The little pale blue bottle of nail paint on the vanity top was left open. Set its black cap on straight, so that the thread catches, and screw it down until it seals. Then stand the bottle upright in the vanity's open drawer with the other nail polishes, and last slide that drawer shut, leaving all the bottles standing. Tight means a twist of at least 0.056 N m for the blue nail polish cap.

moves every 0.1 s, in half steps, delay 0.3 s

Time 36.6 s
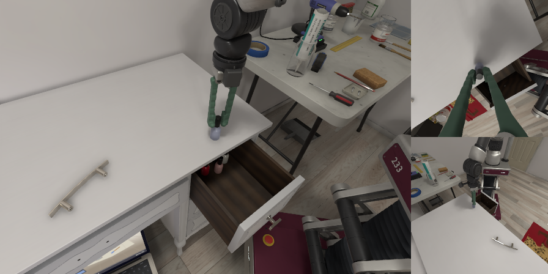C547 R519604362500600500598500522015e566472323

R504510500500588500500e459546466
R504510500500604500500e459550461
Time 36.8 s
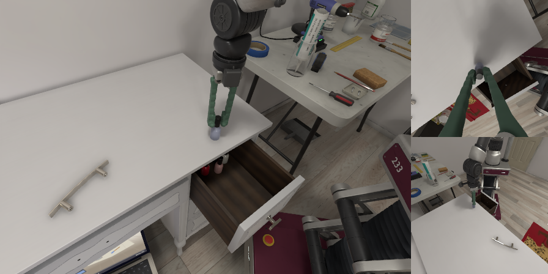C547 R519604362500600500599500516015e565472323

R504510500501610498500
R504510500499610497500
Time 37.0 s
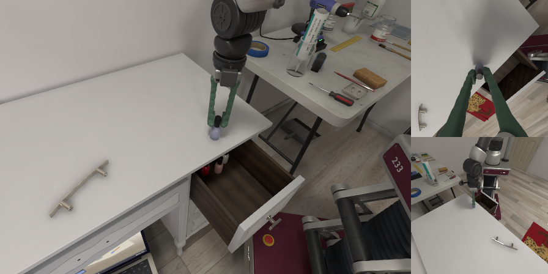C547 R519604362500600500600500491015e564472321

R504512500499610497500
R506512501500612500500e459560461
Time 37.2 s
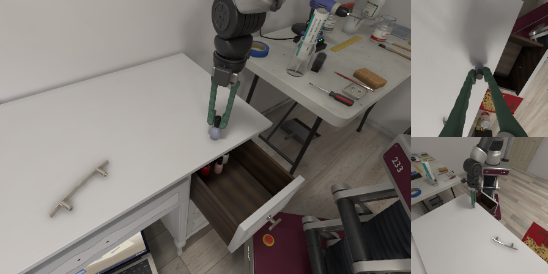C547 R519604362499600500588501453015e562474317

R506512501501612498500e459564461
R504512500499612497500e461564467
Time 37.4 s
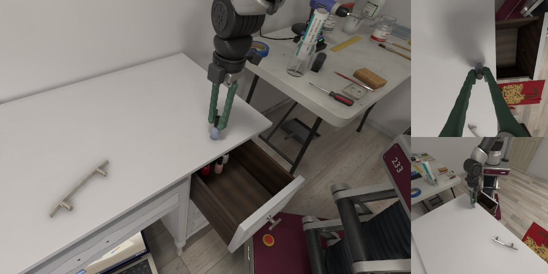C547 R519604362500600500562500422015e561476313

R506512501499612497500e463566470
R506512501500610500500e467564472
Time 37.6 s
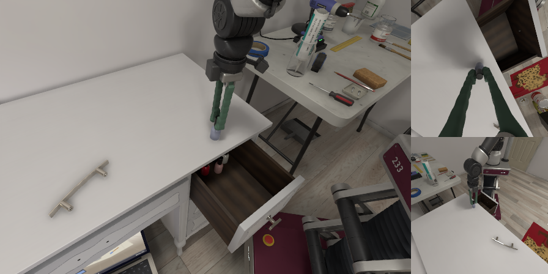C547 R519604362499600500525500403015e559478309

R507514499500610500500e468566475
R507514499499610497500e469566478
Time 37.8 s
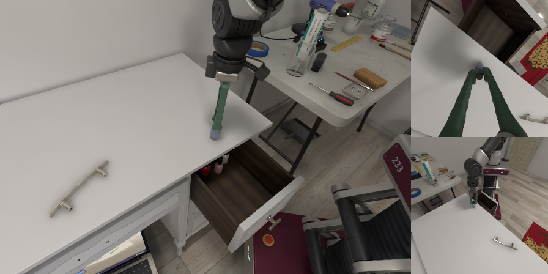C547 R519604363500600500484500401015e557481305

R506516501499612497500e469568482
R507516499499612497500e471568483
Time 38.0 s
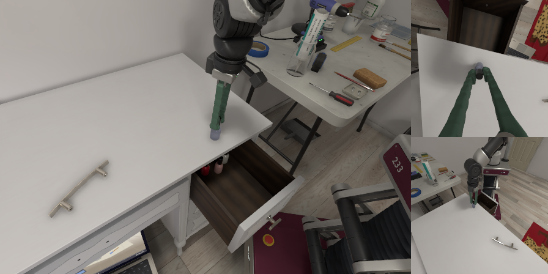C547 R519604363499600500447500415015e555484301

R507516499498612499500e472566484
R507518499498612499500e475564487
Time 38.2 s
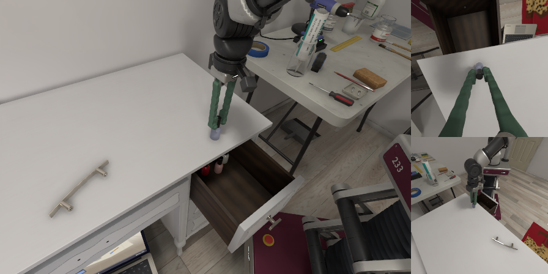C547 R519604363500600500418500443015e554488298

R507518499501610498500e476564490
R506518501499612497500e479564489
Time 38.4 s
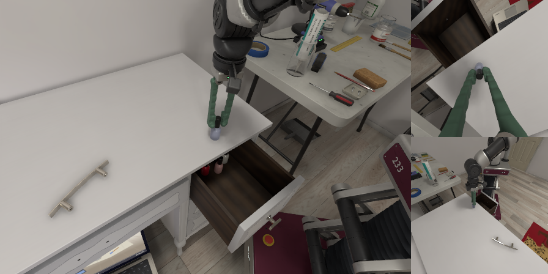C547 R519604363500600500402500482015e552491295

R506520501499610497500e479564494
R506520501499602497500e480560495
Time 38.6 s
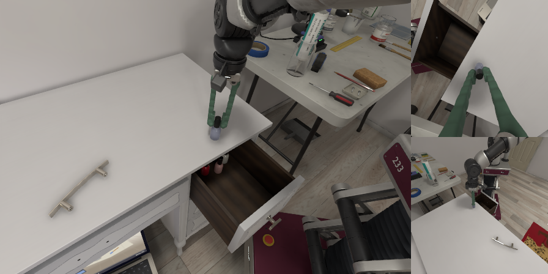C547 R519604363499600500403499523015e551494293

R506520501501594498500e481556497
R505520498501588498500e483554498
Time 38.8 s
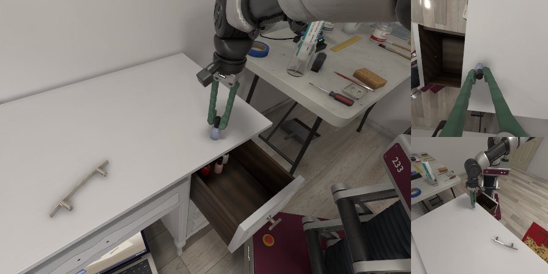C547 R519604362499600500420500559015e550497291

R505520498501582498500e485550499
R505520498499576497500e484554501
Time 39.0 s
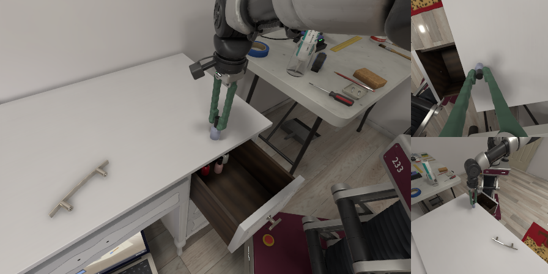C547 R519605363499600500446500584015e550500290

R505520498498574499500
R504518500500568500500
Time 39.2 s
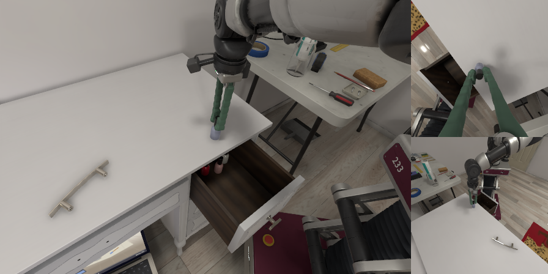C547 R519605363499600500475499597015e549502288

R504518500501562498500
R504518500499552497500e487548504
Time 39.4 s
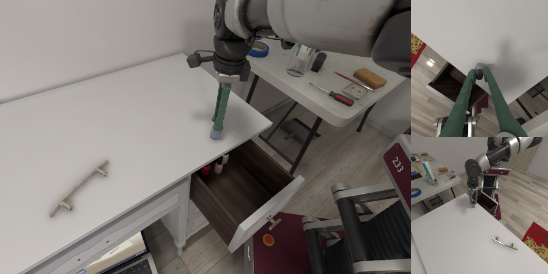C547 R519605363500600500502500600015e549504287

R505518498498542499500
R505516498500524500500
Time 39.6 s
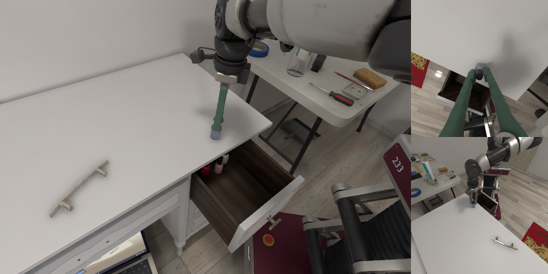C547 R519605363499600500526500597015e549505287

hold
R505514498499502497500
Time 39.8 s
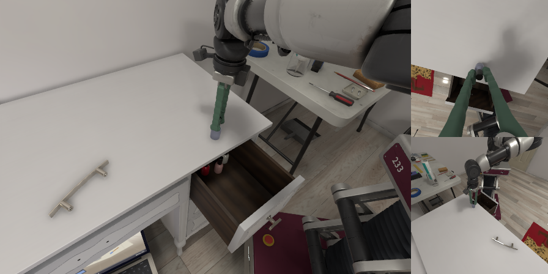C547 R519605363499600500543500590015e548506286

hold
hold
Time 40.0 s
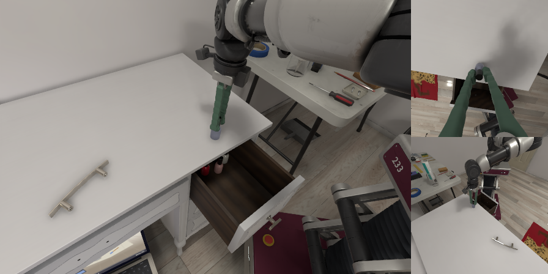C547 R519605363499600500548500588015e548507286

R506488496500496500500
R511466492500488500500
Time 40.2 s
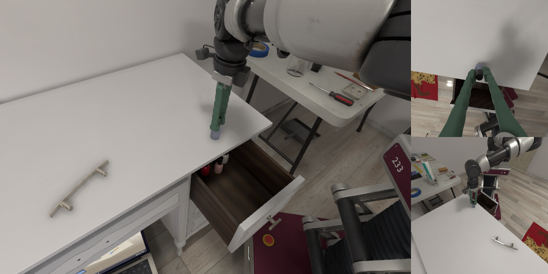C547 R519606363500600500549500587015e548507286

R526458480500458500500
R545472464500428500500e513478475
